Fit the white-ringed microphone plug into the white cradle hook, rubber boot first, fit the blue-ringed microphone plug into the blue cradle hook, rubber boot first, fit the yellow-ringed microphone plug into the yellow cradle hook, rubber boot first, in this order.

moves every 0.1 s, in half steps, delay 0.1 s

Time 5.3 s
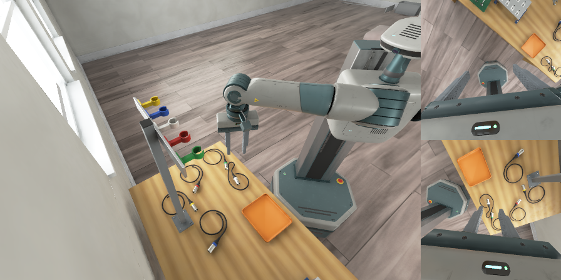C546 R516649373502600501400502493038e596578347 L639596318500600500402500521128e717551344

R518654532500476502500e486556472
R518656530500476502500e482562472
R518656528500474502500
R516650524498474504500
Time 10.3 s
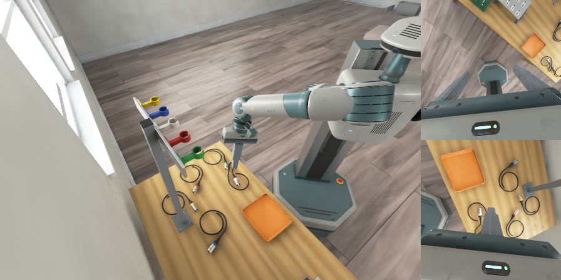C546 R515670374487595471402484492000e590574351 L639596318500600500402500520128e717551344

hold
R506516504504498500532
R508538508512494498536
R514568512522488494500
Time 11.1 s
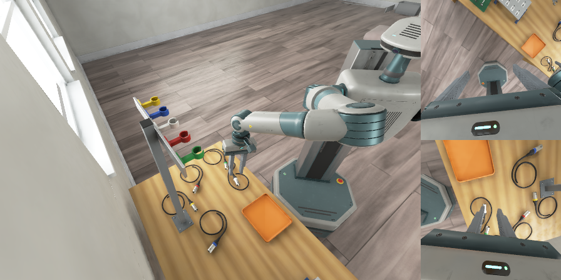C546 R518687377494599487403491479036e588586344 L639596318500600500402500520128e717551344

R520574518524484492503
R512542510
R508520506506496498500
hold
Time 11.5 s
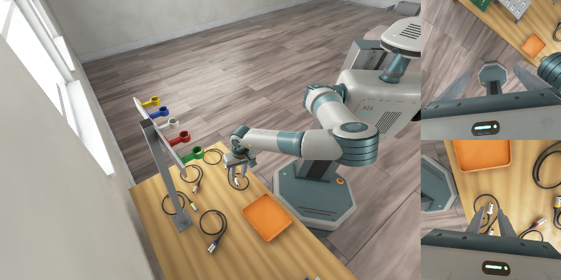C546 R521699379499600500404499471039e588599339 L639596318500600500402500521128e717551344

hold
hold
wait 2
R502514502500498500490
R504534502
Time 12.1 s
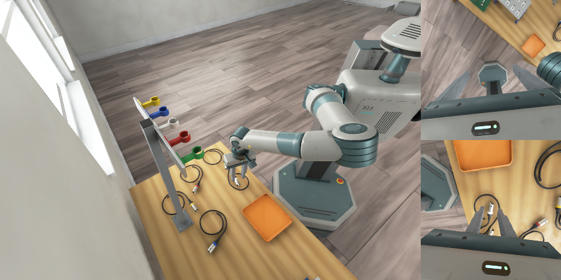C546 R521700379500600500404500470039e588600339 L639596318500600500402500520128e717551344

R504550502
R504554502
R502546502500500502500
R502534502
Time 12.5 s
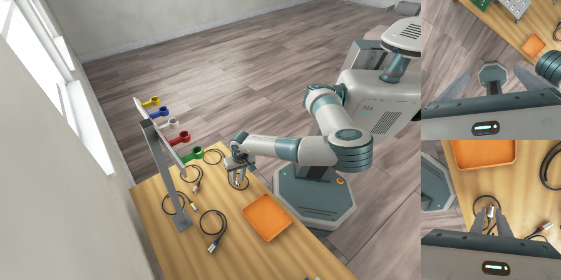C546 R521708379500600500405500470029e586606338 L639596318500600500402500521128e717551344

R502518502
hold
hold
hold
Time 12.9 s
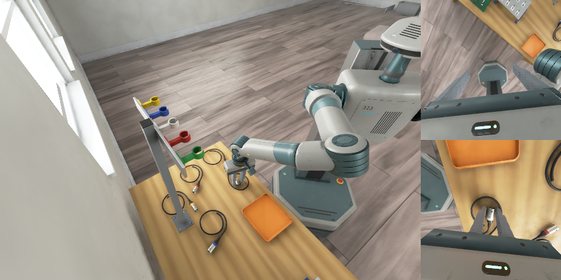C546 R521711379499600500405499470029e586608337 L639596318500600500402500521128e717551344

hold
R502502502500500498493
R502504502
hold
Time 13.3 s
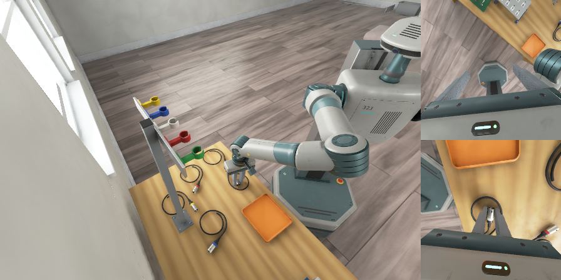C546 R521712379500600500405500470022e586608337 L639596318500600500402500521128e717551344

hold
hold
R502498500500500502478
R502498500
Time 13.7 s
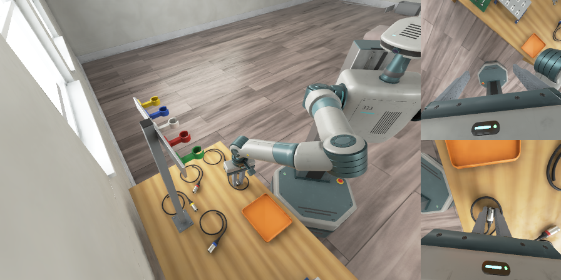C546 R521712379500600500405500470018e586608337 L639596318500600500402500521128e717551344

hold
hold
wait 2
R502474502
R502448502
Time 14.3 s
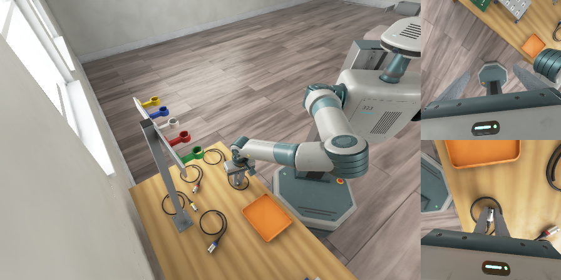C546 R521712379499600501405499470018e586609337 L639596318500600500402500520128e717551344

R498410498494504502500e516434514
R494384494486512506500e518410524
R486362484474522510500e516388536
R480350478464530512500e516380546
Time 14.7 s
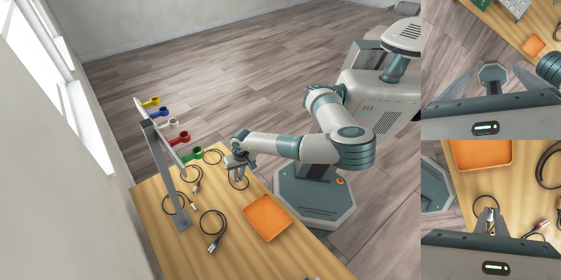C546 R520700379498600498404497472018e588599339 L639596318500600500402500521128e717551344

R472346472458534512500e514378554
R468344470454536512500e514384560
R462344466452534512500e514390562
R460344466452534510500e518400564
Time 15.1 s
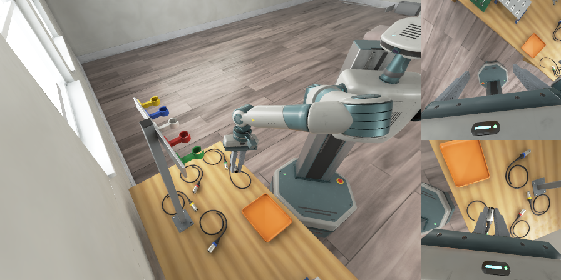C546 R516676374489597477401486492018e591579348 L639596318500600500402500520128e717551344

R458344464452532510500e520410562
R456344466452532510500e522420562
R454344464452530510500e522428558
R452344464452528510500e522436556
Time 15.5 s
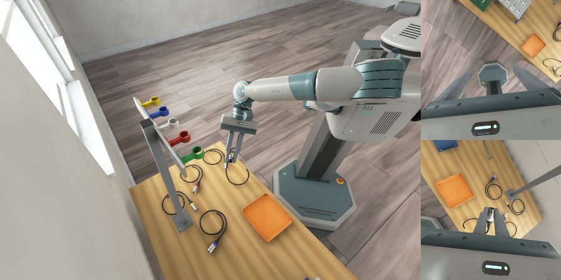C546 R509650368476586455403481515018e594563359 L639596318500600500402500521128e717551344

R452342464450526512500e522442554
R452342466450524512500e522450552
R450340468448522514500e522454548
R450340468448520514500e518460546
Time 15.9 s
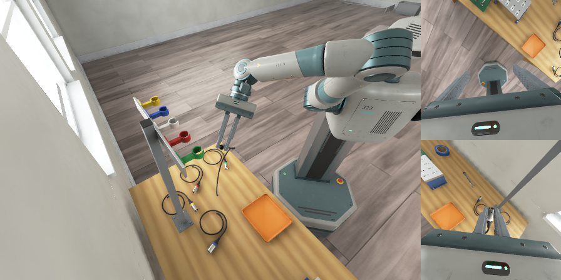C546 R500624362463570438408483535018e598552368 L639596318500600500402500521128e717551344

R450338468446518516500e514464542
R450338470444516518500e510468540
R450338470442514520500e504472538
R452342472440510520500
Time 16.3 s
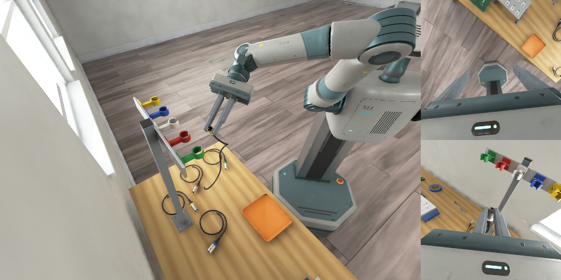C546 R492598356451545425414488549018e600545376 L639596318500600500402500521128e717551344

R456354476440506520500
R462372480446504518500
R470398482458502514500
R478422486472502510500
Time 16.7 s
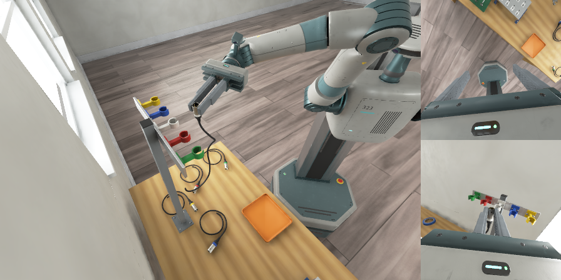C546 R483574352444514418417497556018e599542382 L639596318500600500402500521128e717551344

R488452492
hold
R500490500
hold
